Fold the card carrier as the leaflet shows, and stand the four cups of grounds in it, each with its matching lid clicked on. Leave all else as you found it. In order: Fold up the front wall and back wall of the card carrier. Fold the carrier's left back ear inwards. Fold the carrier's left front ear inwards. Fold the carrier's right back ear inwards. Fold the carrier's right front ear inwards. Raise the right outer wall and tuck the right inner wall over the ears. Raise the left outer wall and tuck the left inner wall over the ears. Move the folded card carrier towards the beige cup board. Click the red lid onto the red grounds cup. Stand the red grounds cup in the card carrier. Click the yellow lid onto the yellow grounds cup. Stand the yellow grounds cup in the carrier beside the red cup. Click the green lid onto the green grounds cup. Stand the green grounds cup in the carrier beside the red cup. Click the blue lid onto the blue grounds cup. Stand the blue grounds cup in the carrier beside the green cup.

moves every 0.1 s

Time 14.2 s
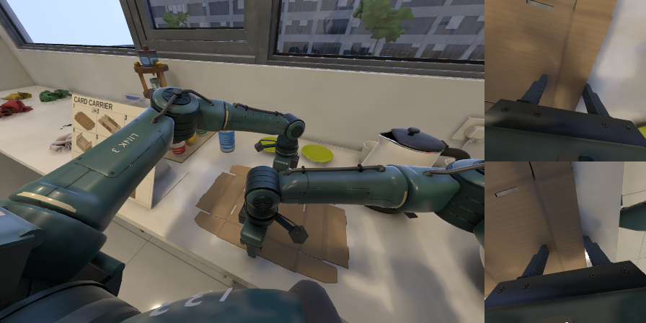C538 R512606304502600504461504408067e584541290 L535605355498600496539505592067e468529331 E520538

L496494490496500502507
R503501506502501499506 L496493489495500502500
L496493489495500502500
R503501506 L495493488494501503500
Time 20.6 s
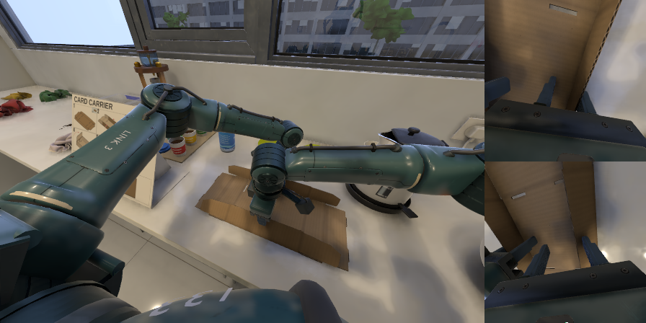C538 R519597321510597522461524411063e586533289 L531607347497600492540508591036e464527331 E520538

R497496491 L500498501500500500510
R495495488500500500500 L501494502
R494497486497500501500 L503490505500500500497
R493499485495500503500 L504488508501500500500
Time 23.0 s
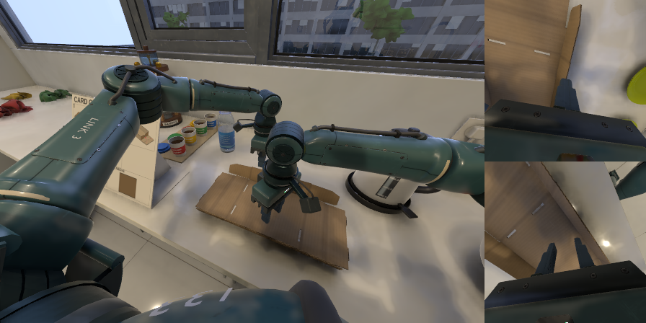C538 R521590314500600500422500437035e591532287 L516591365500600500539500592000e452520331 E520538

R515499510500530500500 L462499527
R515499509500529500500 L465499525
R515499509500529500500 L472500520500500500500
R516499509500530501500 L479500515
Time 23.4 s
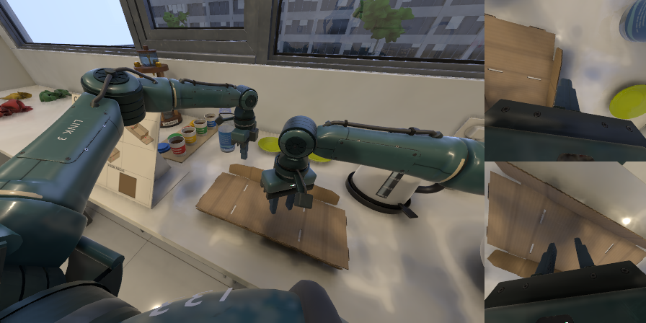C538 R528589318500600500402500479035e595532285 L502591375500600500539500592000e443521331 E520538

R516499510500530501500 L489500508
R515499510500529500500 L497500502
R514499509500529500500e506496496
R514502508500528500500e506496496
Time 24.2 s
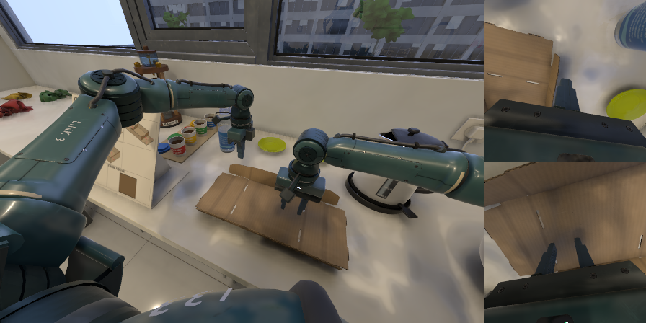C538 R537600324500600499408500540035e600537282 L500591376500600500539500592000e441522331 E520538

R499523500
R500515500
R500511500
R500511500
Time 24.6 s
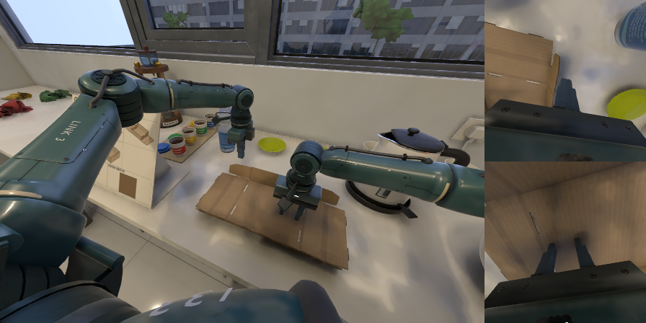C538 R537606324500600500408500540035e599541283 L500591376500600500539500592000e441522331 E520538

R500509499
R500509499500500500500
hold
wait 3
L500500501
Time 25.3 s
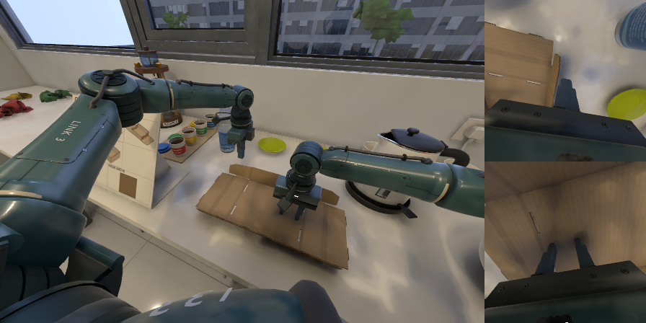C538 R538606324500600500408500540035e599541283 L500591376500600500539500592000e441522331 E520538

L500500502
hold
hold
hold
L501511502
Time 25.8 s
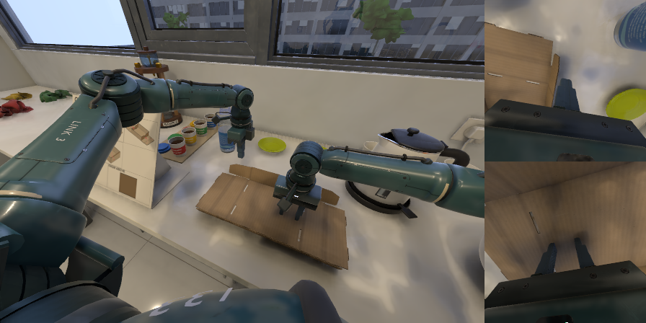C538 R538606324500600500408500540035e599541283 L500591376500600500539500592000e441522331 E520538

L500522502
L498527500e500508501
L495526495
L491518486
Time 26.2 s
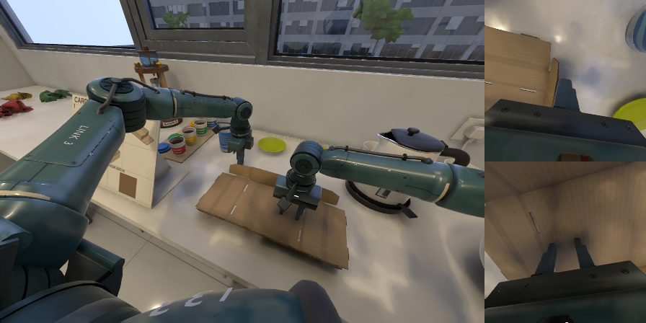C538 R538606324500600500408500540035e599541283 L500600376500600500539500592000e441525332 E520538

L488507478
L490501472499500499500
L494502470499500498500
L502502471499500498500
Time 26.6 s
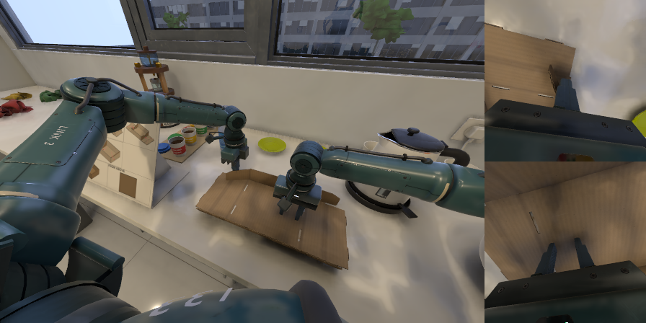C538 R538606324500600500408500540035e599541283 L496603366501600500539500592000e431524330 E520538

L509501472498500498500e494494497
L516500474498500497500
L522501479498500497500
L528501487498500496500
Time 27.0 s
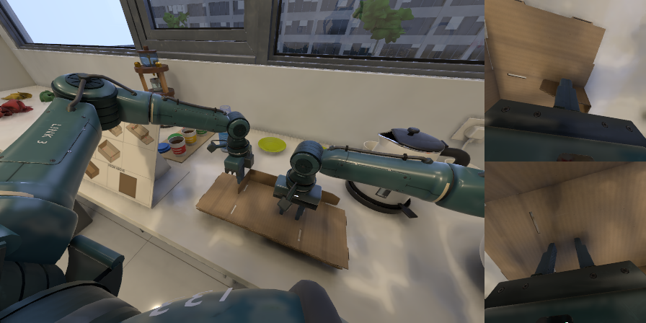C538 R538606324500600500408500540035e599541283 L502603353506600498539500592000e431523330 E520538

L530501494498500495500
L529500501498500496500
L525500507498500497500e521503504
L518500508e515500502
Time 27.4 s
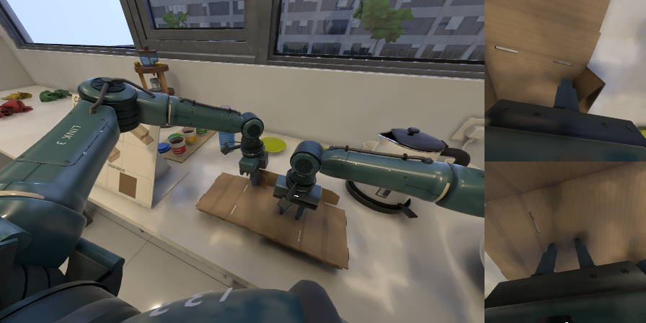C538 R538606324500600500408500540035e599541283 L514602352512599495539500592000e440525332 E520538

L512501508
L509500508500500499500
L507500507
hold
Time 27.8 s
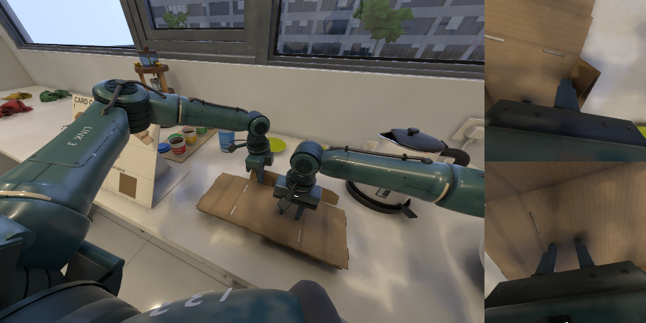C538 R538606324500600500408500540035e599541283 L519603355513599495539500592000e444526332 E520538

L500501501
L495501497
L490501493
L485501491500500501500
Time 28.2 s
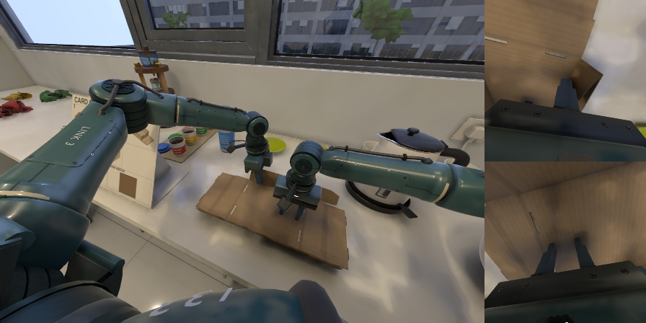C538 R538606324500600500408500540035e599541283 L517603354513599495539500592000e441526332 E520538

L481501491501500502500
L476501495501500503500
L472501499501500504500e482493495
L468497499502500506500
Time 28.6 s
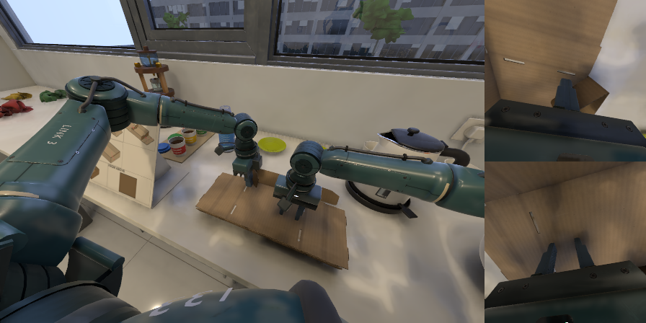C538 R538606324500600500408500540035e599541283 L506603351509600497539500592000e433523330 E520538

L466492497503500507500
L466489488502500505500
L468486477501500504500
L470484468e468489484
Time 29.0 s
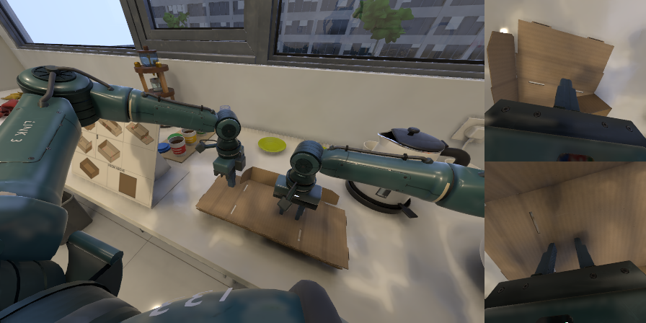C538 R538606324500600500408500540035e599541283 L491597345501600500539499592000e421519326 E520538

L471483462e466490481
L472485458e466495479
L474489456e468499479
L477497456
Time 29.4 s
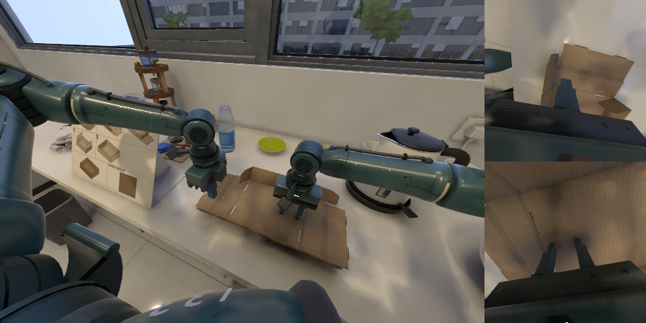C538 R538606324500600500408500540035e599541283 L479590327501600501539499592000e406516316 E520538

L482507460
L489520475
L496529492
L502527508
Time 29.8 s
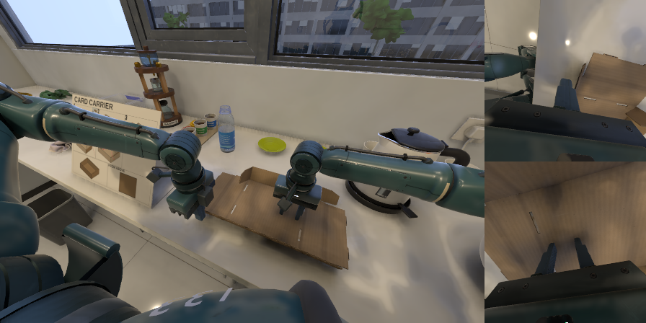C538 R538606324500600500408500540035e599541283 L474598315500600500539500592000e401521314 E520538

L507518520e509510510
L511509526e512507511
L515503528500500499500
L521502525499500498500
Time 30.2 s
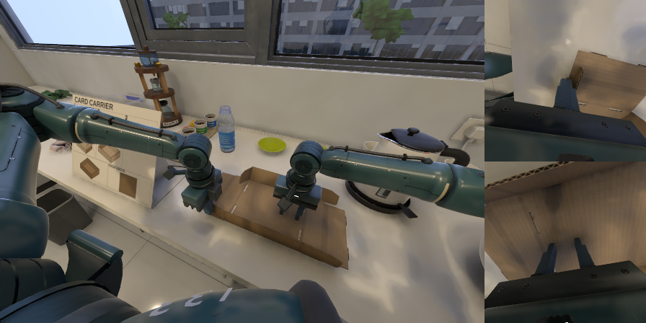C538 R538606324500600500408500540035e599541283 L477602324500600500539500592000e406524318 E520538

L526502520498500497500
L530501513499500497500
L533500507499500497500
L532500496499500496500
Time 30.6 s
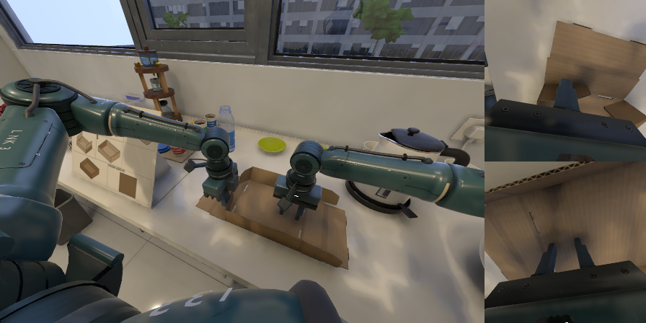C538 R538606324500600500408500540035e599541283 L491603331505600497539501592000e417524325 E520538

L529500487499500495500e520499508
L523501480498500495500e514497505
L517501477498500496500
L509500480499500497500
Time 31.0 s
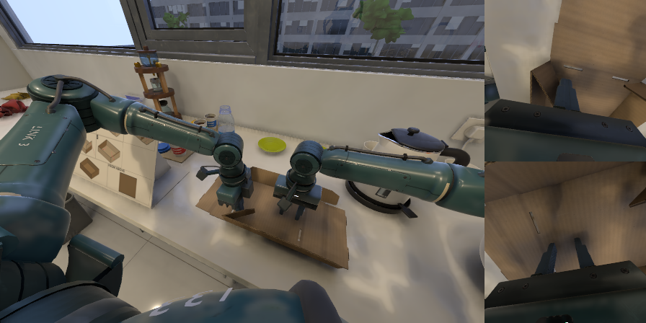C538 R538606324500600500408500540035e599541283 L501603323511599495539500592000e424523327 E520538

L504500485
L501501489
L500501490
hold
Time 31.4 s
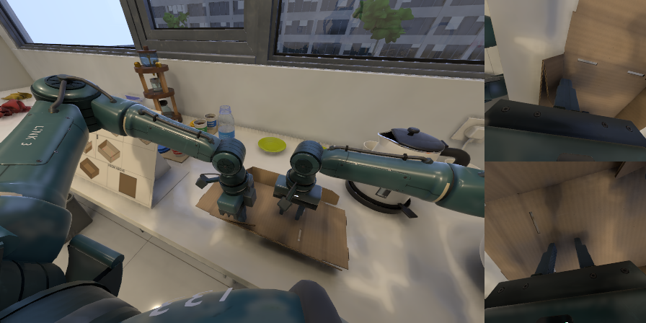C538 R538606324500600500408500540035e599541283 L502603317513599495539500592000e424523328 E520538

hold
L500501507
L500501513
L498500517500500501500
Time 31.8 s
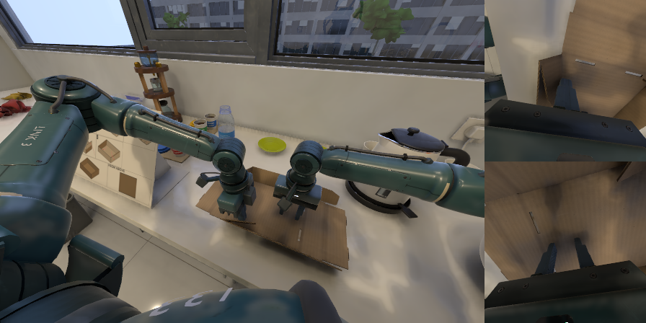C538 R538606324500600500408500540035e599541283 L502603320513599495539500592000e424523328 E520538

L494500520500500502500
L489500521501500503500
L484500522502500504500
L482498522502500504500e490495495
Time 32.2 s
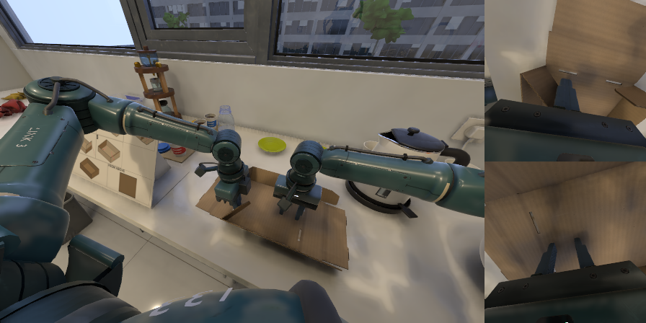C538 R538606324500600500408500540035e599541283 L497602329508600497539500592000e421524326 E520538

Re500501500 L481495522502500505500
L483492522502500506500
L486493519502500505500
L492496511
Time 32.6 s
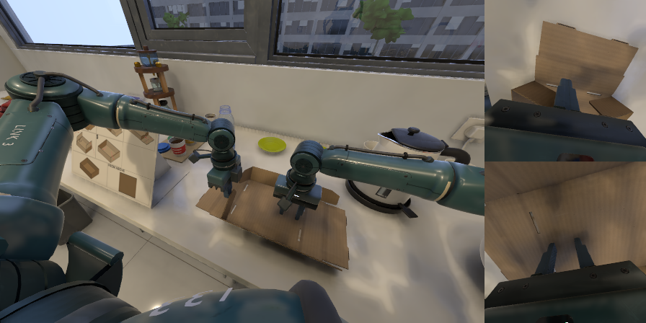C538 R538606324500600500408500540035e599540283 L491600337502600499539500592000e418521325 E520538

L498499504
hold
hold
hold
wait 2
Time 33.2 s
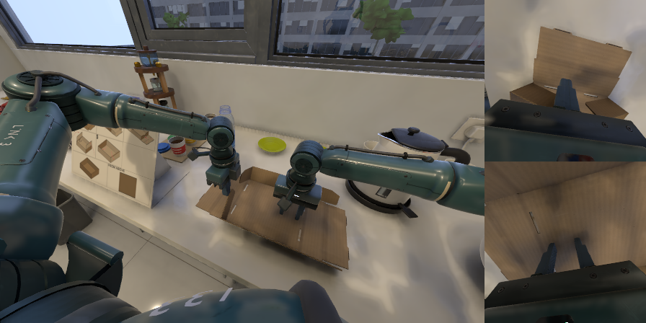C538 R538606324500600500408500540035e599540283 L489599338500600500539500592000e418521325 E520538

hold
hold
R500499499500500500464 L502494503500500500540
R500488499 L503486506500500500540
R499473500 L503479507500500500540
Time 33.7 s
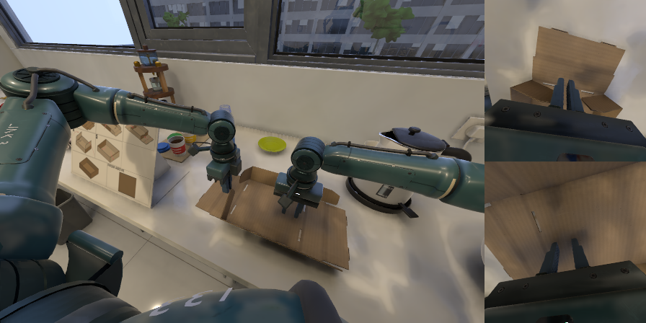C538 R537602324500600500408500540021e599539283 L490595340500600500539500592011e418520324 E520538

R500464500 L504477507500500500540
R505463502 L509479506500500500540
R511468505 L514484503500500501540
R524482512e509490493 L517491499500500500540
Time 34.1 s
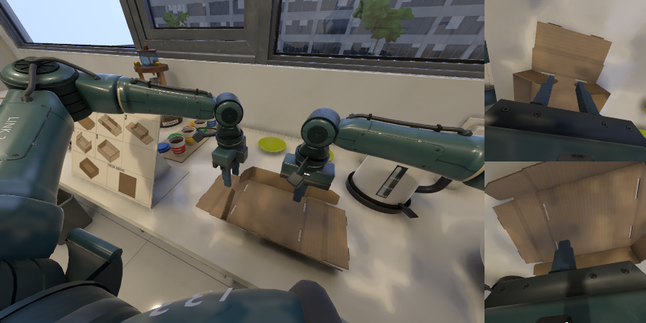C538 R541587326500600500408500540000e601532281 L495586342500600500539500592047e422517325 E520538

R536495518e513495490 L516498497500500500540
R541502520 L510500498500500500540
R542503520 L504500499500500500540
R541503520 L500500500500500500538
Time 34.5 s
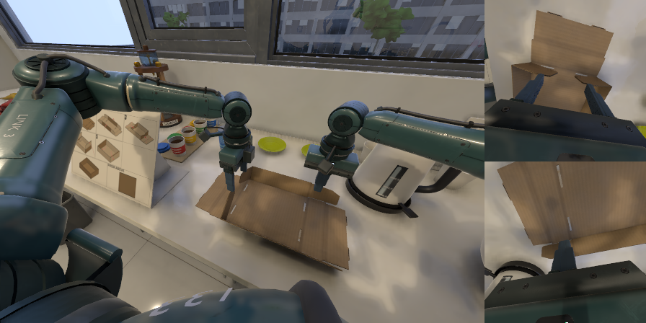C538 R559587334500600500408500540000e607531277 L499586341500600500539500592083e426516326 E520538

R540503519
R532502515
R523501511
R511501506
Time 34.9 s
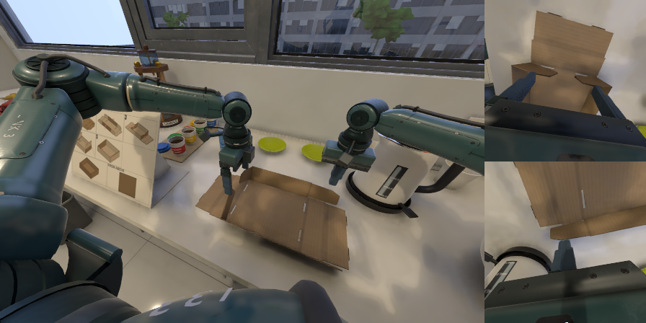C538 R572588341500600500408500540000e609533275 L498586341500600500539500592108e426516326 E520538

hold
R500500500
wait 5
L499500500
hold
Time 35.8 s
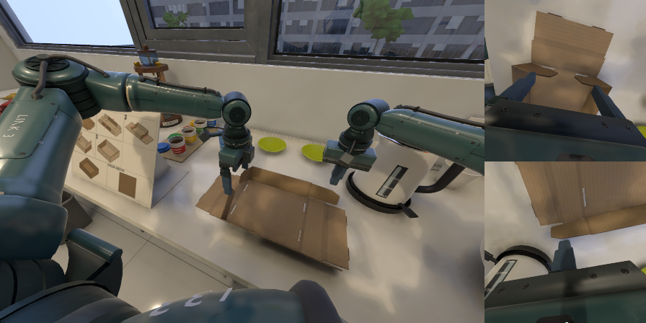C538 R572588341500600500408500540000e609533275 L498586341500600500539500592108e425516326 E520538

hold
hold
L499505499500500500460e500498500
L499510498500501500460
L500512498500501500460
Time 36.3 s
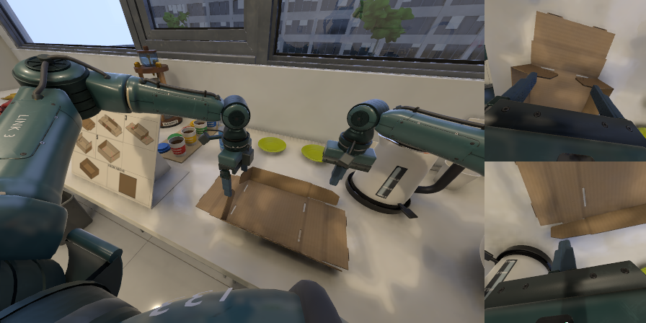C538 R572589341500600501408500540000e609533275 L498589341500600500540500592099e425516326 E520538

L501512499500500500460
L501511499500500500460
L502512498500500500460
L503512498500500500464
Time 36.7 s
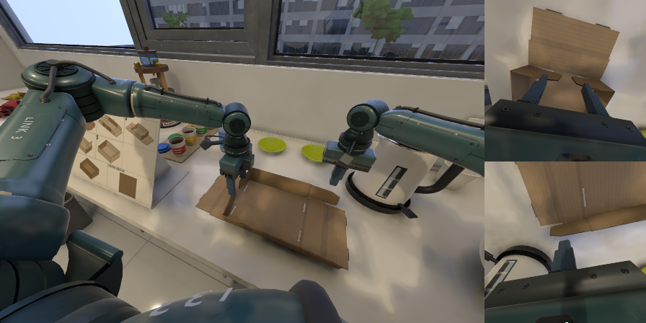C538 R572589341500600500408500540000e609533275 L499592341500600501540499592061e426518327 E520538

L503512498
L502511498
L501509499
L500507500
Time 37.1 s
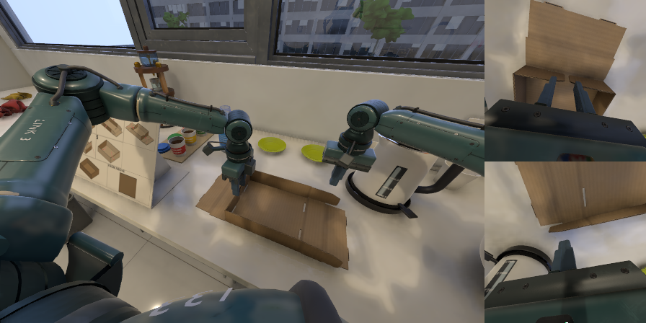C538 R572589341500600500408500540000e609533275 L499596340500600501540499592034e428519328 E520538

L500509500
L500511500
L500513500
R500501501499500500500
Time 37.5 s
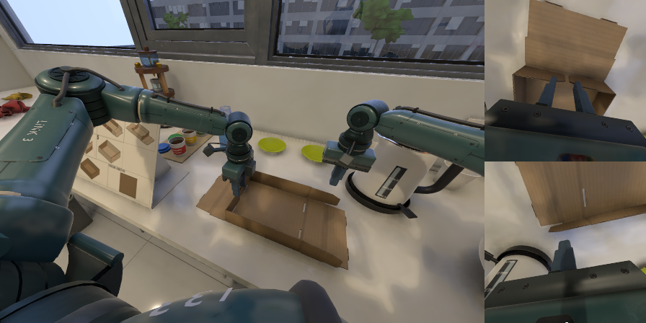C538 R572589341500600501408500540000e609533276 L500597340500600501540499592033e428520328 E520538

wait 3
L500513500
L500514500
hold
hold
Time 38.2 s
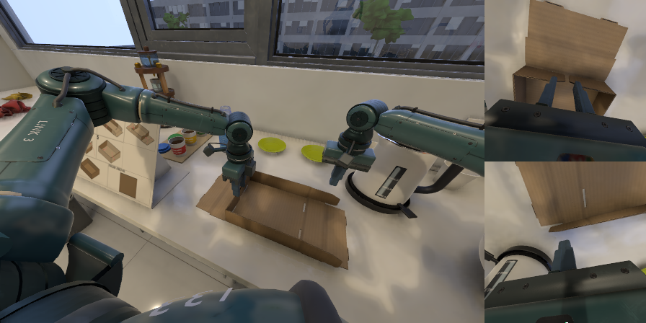C538 R572589341500600500408500540000e609533276 L500597340500600500540500592032e428520328 E520538

R500512501
R499523499
R499529495
R497527491
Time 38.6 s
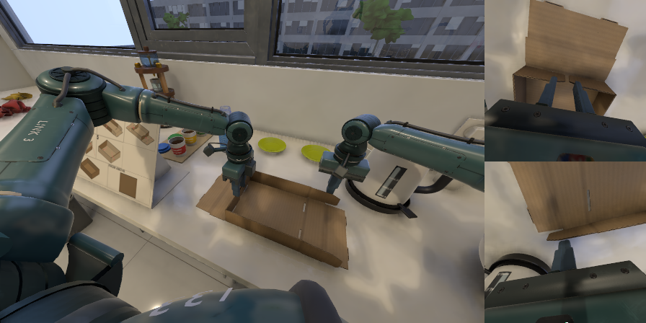C538 R571597340500600500408500540000e609537276 L500597340500600500540500592032e428520328 E520538

R492518484e508504493
R487507477e510498491
R480501478e505498495
R475501482e499500500
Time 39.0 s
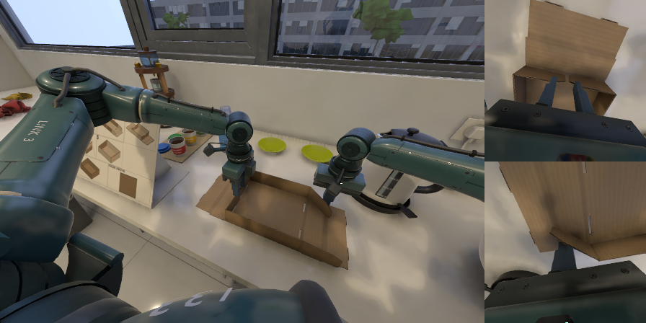C538 R564601330500600500408500540000e612538273 L499597340500600500540500592032e428520328 E520538

R471501490e492500508
R469501497e486500513
R470501506e482500516
R472501514
